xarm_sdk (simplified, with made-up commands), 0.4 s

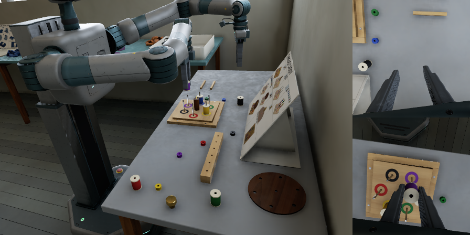R 463 183 133, 0 -1 -100, 1 100 -1, 29. L 674 428 163, 0 0 -100, -19 98 0, 52. Base. Camera 810 -837 583, -33 80 -50, 94 33 -10
right.set_servo_cartesian([463.3, 182.9, 133.4, -179.4, -0.2, 179.7])
right.set_gripper_position(190)
left.set_servo_cartesian([673.9, 428.0, 163.3, -179.8, 0.0, -169.2])
left.set_gripper_position(342)
base.move(0.0, 0.0, 0.0)

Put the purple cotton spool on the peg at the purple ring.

right.set_servo_cartesian([462.6, 185.7, 121.2, -179.8, 0.0, 179.7])
right.set_gripper_position(158)
left.set_servo_cartesian([674.1, 427.4, 163.4, -179.9, 0.0, -169.2])
base.move(0.1, 0.0, 0.0)
